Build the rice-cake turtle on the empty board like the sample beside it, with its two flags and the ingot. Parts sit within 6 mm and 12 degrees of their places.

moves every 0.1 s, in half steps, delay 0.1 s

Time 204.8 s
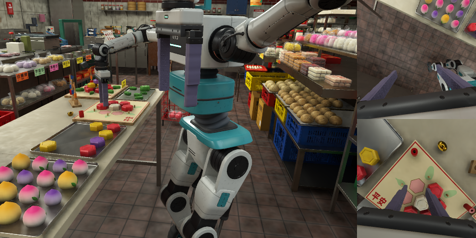C519 R408604583499600500448499585059e451519640 L499541399500600500457500591128e574482404

R547510391499476498500e427482446
R545508392500476500500e424482433
R548510393497476499500e427484425
R546510398497478499500
R540508409497484499500
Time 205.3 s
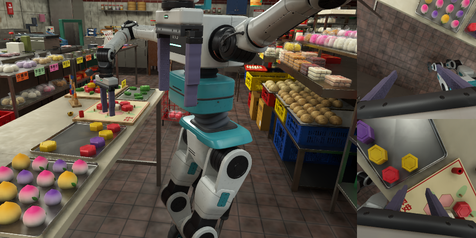C519 R421607554500600501430499571059e431514621 L499541399500600500457500591128e574482404

R534508421499486498500
R526506434500490500500
R520504450498494501500
R511502474
R503500492
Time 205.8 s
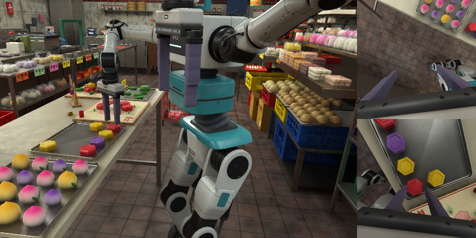C519 R429609535500600500423499564059e422515605 L499541399500600500457500591128e574482404

hold
hold
hold
hold
R502506504
R502514506e500500500
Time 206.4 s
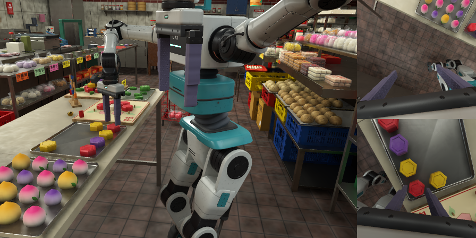C519 R429609535500600500423500564059e422515605 L499541399500600500457500591128e574482404

R502526504e497502493
R500532500e496514491
R500522500e498514494
R500508500e500506500
Re500498500
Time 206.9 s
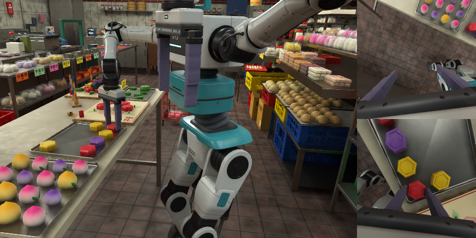C519 R429614536500600500423500564059e421517604 L499541399500600500457500591128e574482404

hold
R500498500500498500497
R500500500
hold
hold
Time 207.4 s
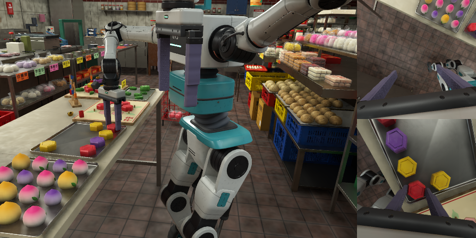C519 R429614536500600500423500564056e421517604 L499541399500600500457500591128e574482404

R500500500500500500497
hold
R500500500500500500497
hold
R500496500
R500474500
R498452505500498500497
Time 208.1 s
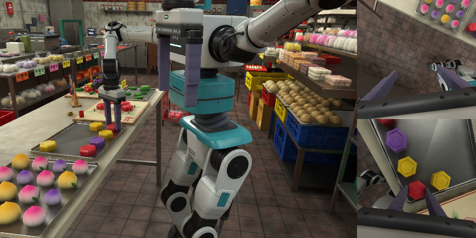C519 R429614536500600500423500564052e421516605 L499541399500600500457500591128e574482404

R495446535500490500500
R492450569500480500500
R489460596500470500500
R486472610502464499497
R486480615502460499500
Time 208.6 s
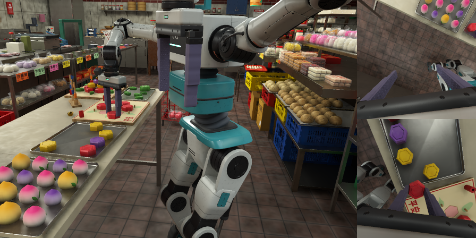C519 R427601552500600499413500549049e436514628 L499541399500600500457500591128e574482404

R485482613502460499500
R485488608502464499500
R487494601502468499497
R490506585502474499500
R491518565503482501500e555524522
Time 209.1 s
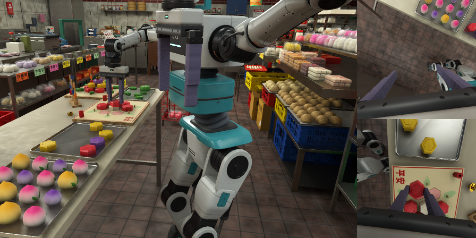C519 R423598581500600499402500518047e463521646 L499541399500600500457500591128e574482404

R493528535503490501500
R497532512
R501522502
R500506500500500500497
hold
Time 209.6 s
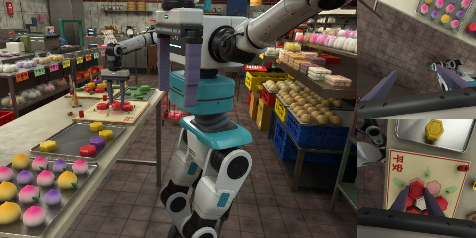C519 R422604588500600500401500511046e466523647 L499541399500600500457500591128e574482404

hold
hold
hold
R499520498
R499538498
R499536498
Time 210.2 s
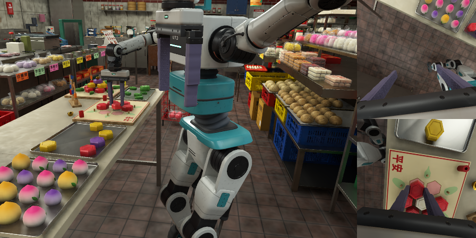C519 R422607587500600500401500511045e464523647 L499541399500600500457500591128e574482404

R500524500
R500512500
hold
hold
R500500500500500500517
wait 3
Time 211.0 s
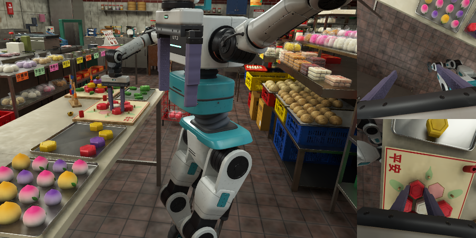C519 R422611587500600500401500511045e463522646 L499541399500600500457500591128e574482404

hold
hold
hold
hold
R499474498
R500450489500498500500
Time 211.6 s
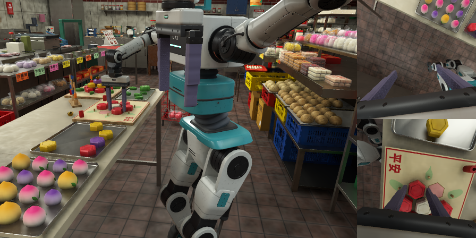C519 R422609587500600500401500511062e464522647 L499541399500600500457500591128e574482404

R500452454500494500500
R496468415500492500500
R494488389500490500500
R495502380500486500500
R498508377500484500500e387468402
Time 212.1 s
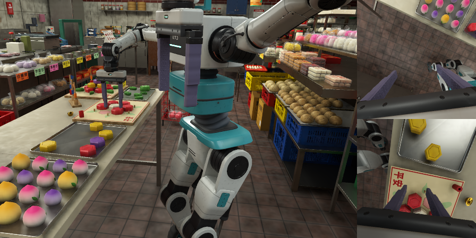C519 R421602565500600500400500503062e443517634 L499541399500600500457500591128e574482404

R497510375500484500500e397474391
R495510376498484501500e414484384
R497510375497482499500e430494382
R495508376497482499500e444498378
R495508376498482501500
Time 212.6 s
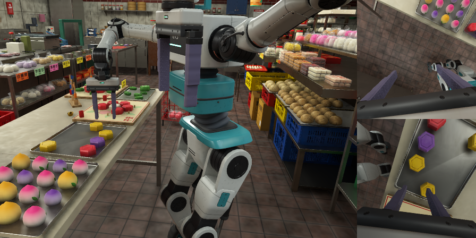C519 R421605531501600501401501487062e420513601 L499541399500600500458500591128e574482404

R495508376498482501500
R495510376498484501500
R496510378498486501500
R496510382498486501500
R494508394498488501500
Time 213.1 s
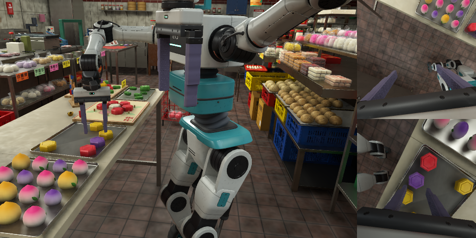C519 R420607497501600501404501473062e416517568 L499541399500600500457500591128e574482404

R493506407498490501500e513510414
R495506426498492501500
R496504445497494503500
R498502470
hold
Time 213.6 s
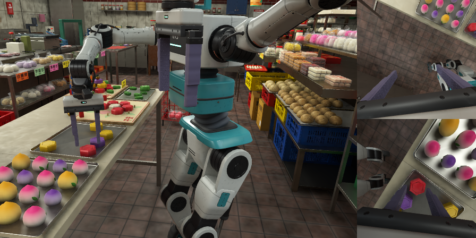C519 R420608479500600500406500466062e419519551 L499541399500600500457500591128e574482404

R497500499
R498500501500500500500
hold
R500502500
R500514500
R498526501
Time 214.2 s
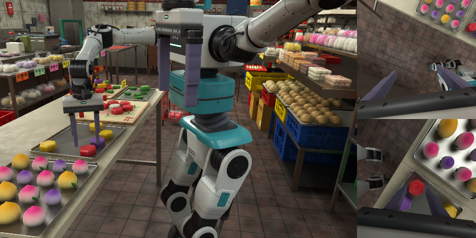C519 R419609479500600500406500466062e419520551 L499541399500600500457500591128e574482404

R498528501
R500522500
R501514502
hold
hold
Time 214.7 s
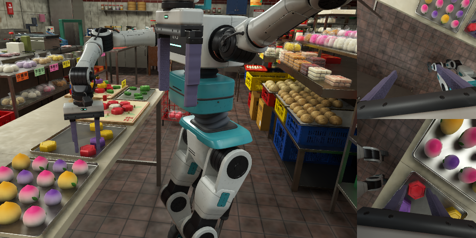C519 R419614479500600500406500466062e419523550 L499541399500600500457500591128e574482404

hold
R500500500500500500497
hold
hold
R500500500500500500497
hold
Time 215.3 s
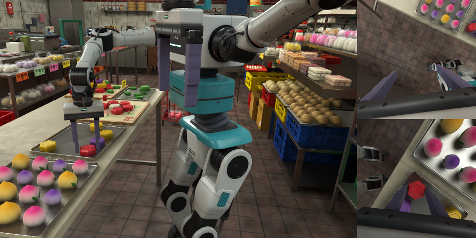C519 R419615479500600500406500466056e419523550 L499541399500600500457500591128e574482404

R500498500500500500497
hold
R500500500500500500497
hold
hold
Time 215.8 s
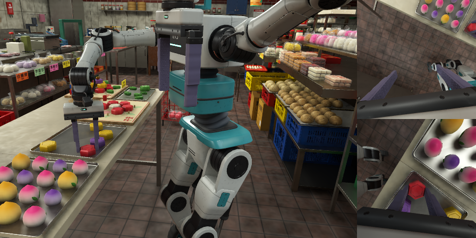C519 R419614479500600500406500466052e419523550 L499541399500600500457500591128e574482404

R500484500500500500497
R500458500
R497438519500502500500
R494432553500506500497
R489444587500510500500
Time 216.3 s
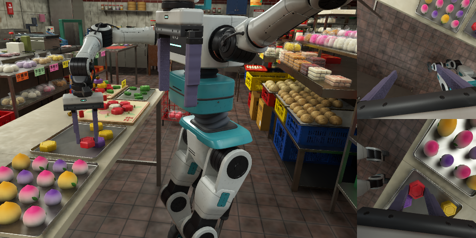C519 R418603484499600500405499468049e417516557 L499541399500600500457500591128e574482404

R486466610499512498500
R484484622501514497497
R484492626502516499500e505486620
R485496628502516499500e516486619
R485496628502516499500
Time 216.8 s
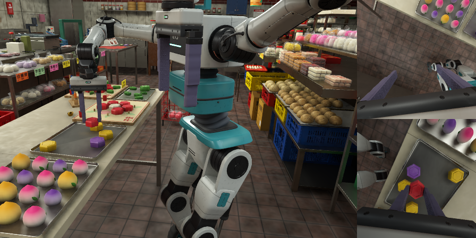C519 R414597517500600499402499481046e417510590 L499541399500600500457500591128e574482404

R485496628502516499497
R485498628502518499500
R484496626502518499500
R484496626502516499500
R483496624502516499500
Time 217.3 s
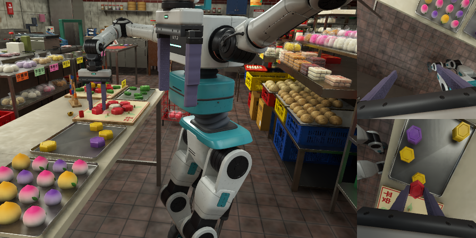C519 R410596551500600499400500497045e432513622 L499541399500600500457500591128e574482404

R483496624502514499500
R486498621502514499500
R486502615502512499500
R488510599502510499500
R489522581503508501500
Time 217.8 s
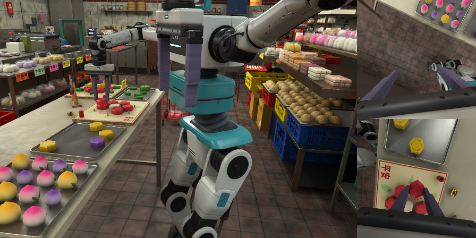C519 R406597583500600499400501509045e452518641 L499541399500600500457500591128e574482404

R492530553
R497534523500502500500
R498528505
hold
R500502500
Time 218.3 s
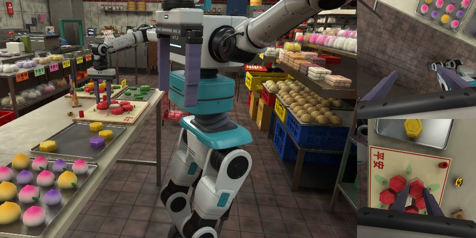C519 R405604590500600499401500511045e456520643 L499541399500600500457500591128e574482404

hold
hold
R502518499
R504536498
R501536497
R500526500
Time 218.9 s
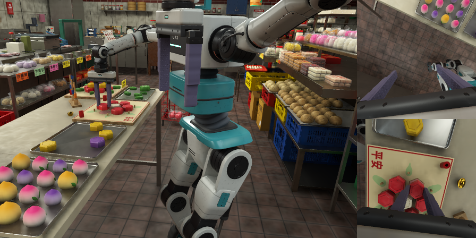C519 R405609590500600500401500511045e454520642 L499541399500600500457500591128e574482404

R500512500
R500504500
hold
hold
R500502500500500500513
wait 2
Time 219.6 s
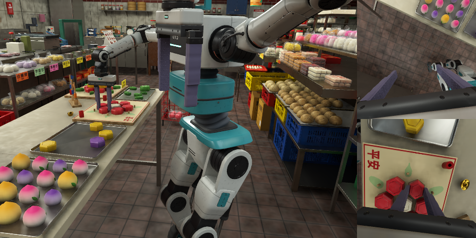C519 R405611590500600500401500511045e454520642 L499541399500600500457500591128e574482404

hold
hold
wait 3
R499474498
R501452491500498500500
R504456459500490500500
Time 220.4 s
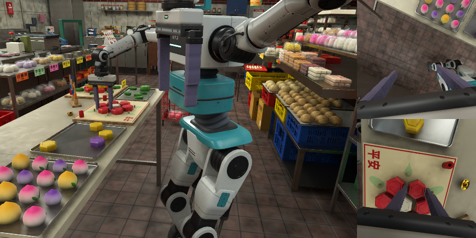C519 R405607589500600500401500511058e455520642 L499541399500600500457500591128e574482404

R507474423502482499500e450484469 Le500500500
R506494395502474499500e423480448
R506508387500468500500e416478431
R510518385500466500500
R509518388498468501500
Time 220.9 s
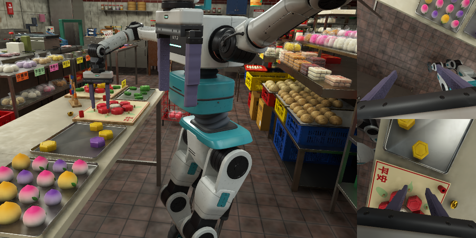C519 R407604565500600501401500489058e436515627 L499541399500600500457500591128e574482404

R509516398497472499500
R506514413498478501500
R505512430498484501500
R503508446500490500500e473496453
R503504471500494500500e486494471
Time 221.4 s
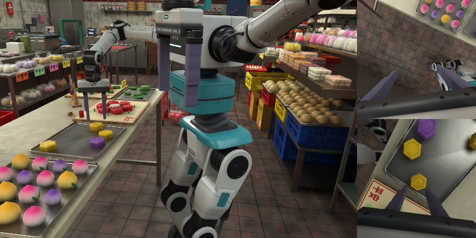C519 R409608541500600501405500468058e423515609 L499541399500600500457500591128e574482404

R501502491
hold
R500498500
R500500500498500501504
R500500500
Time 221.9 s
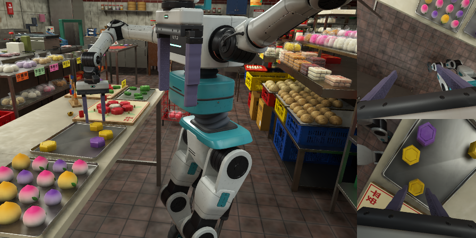C519 R409608539500600500406500466058e423514608 L499541399500600500457500591128e574482404

R500502500
R500518500
R501534502
R501536502
R500530500
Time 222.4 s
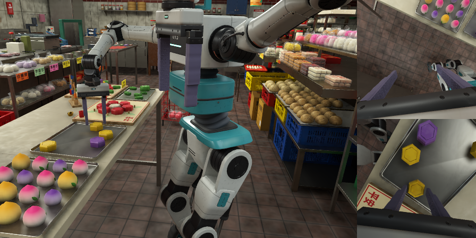C519 R409613539500600500406500466062e422517607 L499541399500600500457500591128e574482404

R500518500
hold
hold
hold
R500500500499500498497
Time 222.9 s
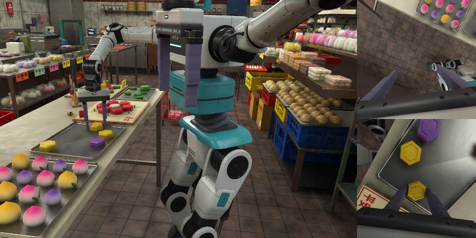C519 R409616539500600500406500466062e422518607 L499541399500600500457500591128e574482404

hold
R500500500500500500500
R499500498501500502497
hold
R500500500500500500497
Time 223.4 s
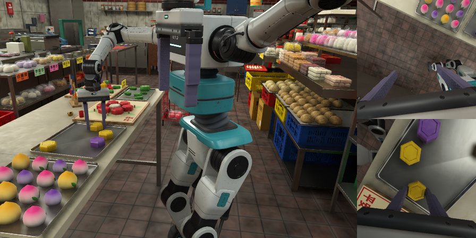C519 R409616539500600500406500466056e422518606 L499541399500600500457500591128e574482404

hold
R500500500500500500497
hold
R500500500
R501484502500500500497
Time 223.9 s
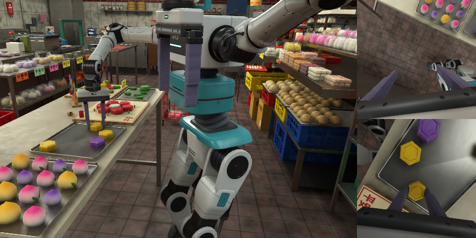C519 R409616539500600500406500466051e422518606 L499541399500600500457500591128e574482404

R500458504500502500500
R502440525500506500500
R506442565500510500497
R510454600500516500500
R513464618499520498500
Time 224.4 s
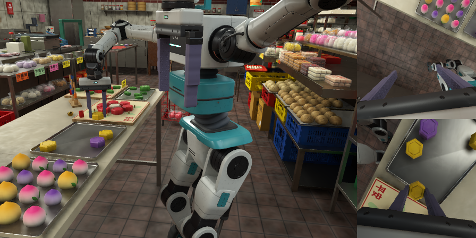C519 R410603552499600500404499474048e431514621 L499541399500600500457500591128e574482404

R514472625501522497497
R513476627502524499500
R513476627502526499500
R513476627502526499500
R514478625502524499497e612538548
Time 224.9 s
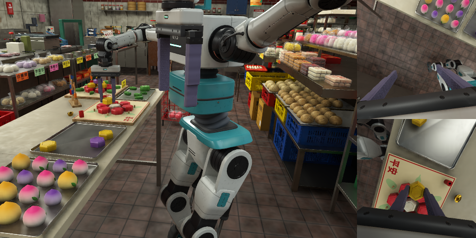C519 R414596586500600499400500496046e460520645 L499541399500600500457500591128e574482404

R512482621502522499500
R510492606502518499500
R509506592502512499500
R505520563502508499500
R503532532
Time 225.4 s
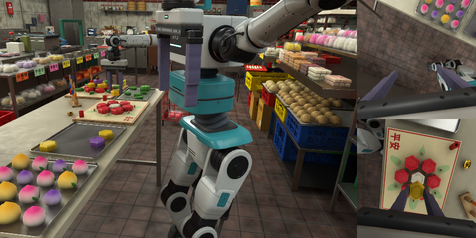C519 R417596612500600499401500511045e481527651 L499541399500600500457500591128e574482404

R499530509
R500514500
hold
hold
hold
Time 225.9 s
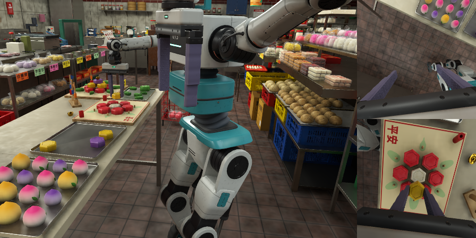C519 R417600613500600499401500511045e481527651 L499541399500600500457500591128e574482404

R498520501e500506500
R499536503e497506499
R501536502500502500500
R500524500
R500512500
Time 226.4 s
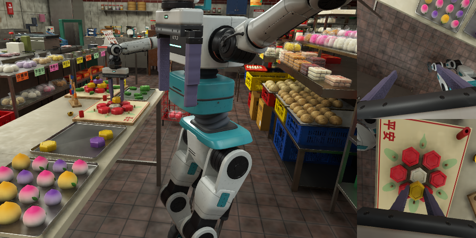C519 R417607613500600500401500512045e481527651 L499541399500600500458500591128e574482404

hold
hold
R500502500500500500517
hold
hold
hold
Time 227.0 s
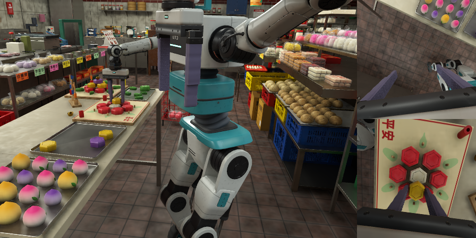C519 R417607613500600500401500512062e481527651 L499541399500600500457500591128e574482404

hold
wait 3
R501472497500498500500
R501448487500494500500
R503454451500482500500
R508474412500468500500
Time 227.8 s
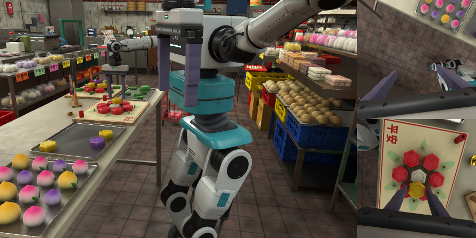C519 R417599609500600499400500506062e479526651 L499541399500600500457500591128e574482404

R509494388502454499500
R511508378500446500500
R511514373500442500500
R511516373497438499500
R511516373497436499500e385466429 Le500500500
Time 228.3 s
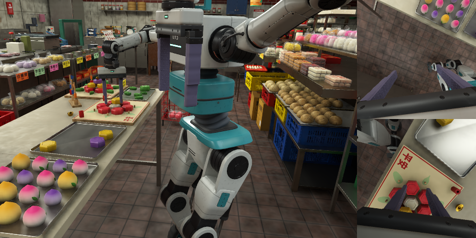C519 R420601576500600501410500456062e453519641 L499541399500600500457500591128e574482404

R510516376498434501500
R508514375498434501500
R510518374497436499500
R510516374497440499500
R509514379498444501500e433492374
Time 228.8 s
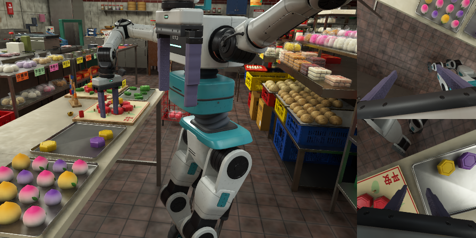C519 R423605542500600501451501413062e425513612 L499541399500600500457500591128e574482404

R508512390498454501500
R508512405498464501500
R507510423497474499500
R503508440497482499500
R501504467498490501500
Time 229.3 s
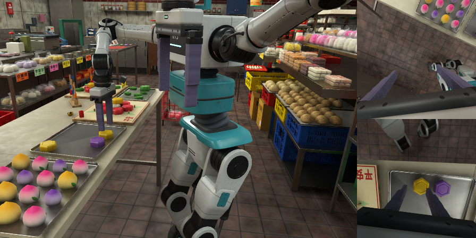C519 R425608518501600501481501402062e417514587 L499541399500600500457500591128e574482404

hold
hold
hold
hold
hold
R501518502
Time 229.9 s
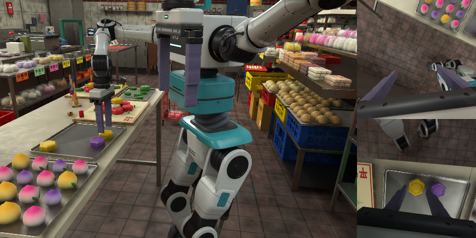C519 R425608517500600500482500402062e416514586 L499541399500600500457500591128e574482404

R503536501
R503540501
R500530500
R500516500
hold
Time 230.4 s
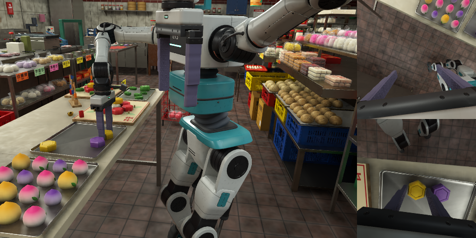C519 R426616517500600500482500402062e416518585 L499541399500600500457500591128e574482404

hold
R500500500
R500500500500500500497
hold
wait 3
R500500500500500500497
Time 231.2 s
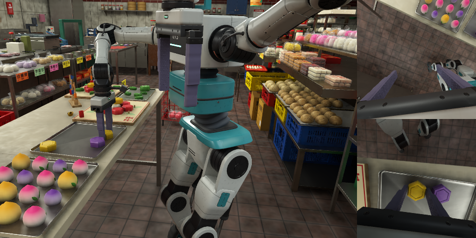C519 R426616517500600500482500402059e416518585 L499541399500600500457500591128e574482404

hold
R500500500500500500497
hold
R500500500500500500497
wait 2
R500496500
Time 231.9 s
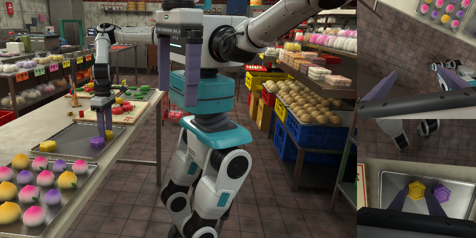C519 R426616517500600500482500402052e416518585 L499541399500600500457500591128e574482404

R500474500500500500497
R499450507500502500500e503470518
R499444539500506500500e510462550
R499448574500510500500
R497460601500516500497
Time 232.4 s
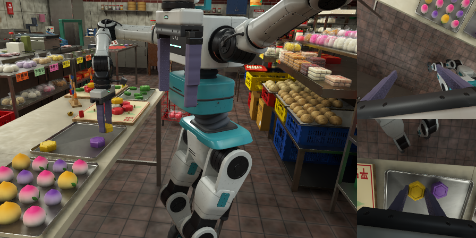C519 R426606523500600500479500402050e418512596 L499541399500600500457500591128e574482404

R496470614502518499500
R496476619502520499500
R496478619500522500500
R497480621500522500497
R497480621502522499500
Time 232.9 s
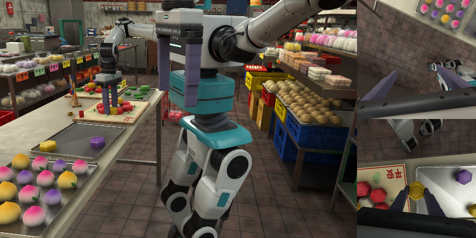C519 R425599554500600499462499408048e438514630 L499541399500600500457500591128e574482404

R497480621504522498500
R496480619502520499500
R496484614502518499500e615546556
R497490606502516499500
R496504587502512499497
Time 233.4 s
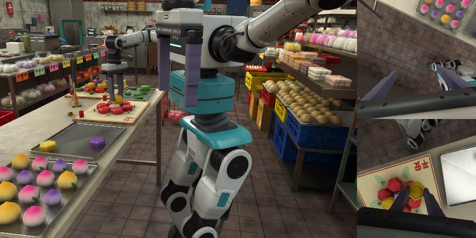C519 R424594585500600499445499416047e469525649 L499541399500600500457500591128e574482404

R497516569504510500500
R498526540
R498530516
R497520503500500500500
R500508500
